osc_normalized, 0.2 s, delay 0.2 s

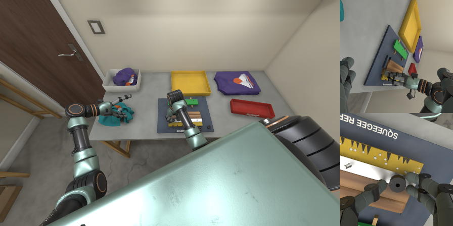R 454 -216 862, 0 0 -100, 4 100 0, 29, tips 0 -24 145, 12 23 146, -12 23 147. L 577 39 1009, 17 -85 -50, 10 -49 86, 126, tips 0 75 145, 12 -74 147, -12 -74 147. Base. Camera 117 -29 1554, 48 -23 -85, -42 -91 0

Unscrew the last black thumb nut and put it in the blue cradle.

[-0.003, 0.004, 0.000, -0.001, 0.001, -0.682, 0.53, 0.000, 0.000, 0.000, 0.000, 0.000, 0.000, 0.000, 0.000, 0.000, 0.000, 0.000, 0.000, 0.000, 0.000, 0.000, -1.00, 0.000, 0.000, 0.000, 0.000, 0.000, 0.000, 0.000, 0.000, 0.000, 0.000, 0.000, 0.000]
